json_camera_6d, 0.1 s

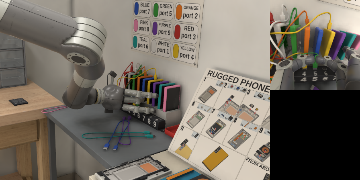R 21 35 1266, 86 6 51, 49 18 -85, 0, tips 0 -12 156, 30 97 175, 0 9 159, -30 94 176. Base. Camera 473, 4 -96 -29
{"arm": {"position": [0.021, 0.035, 1.266], "rotation": [0.138, -0.982, -0.125, 0.494, 0.178, -0.851], "gripper": 0.000, "thumb": [0.000, -0.012, 0.156], "index": [0.030, 0.097, 0.175], "middle": [0.000, 0.009, 0.159], "ring": [-0.030, 0.094, 0.176]}, "base": [0.000, 0.000, 0.000]}

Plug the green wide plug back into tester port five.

{"arm": {"position": [0.024, 0.037, 1.268], "rotation": [0.144, -0.982, -0.124, 0.502, 0.181, -0.846], "gripper": 0.000, "thumb": [0.000, -0.006, 0.153], "index": [0.030, 0.094, 0.176], "middle": [0.000, -0.002, 0.152], "ring": [-0.030, 0.094, 0.176]}, "base": [0.000, 0.000, 0.000]}
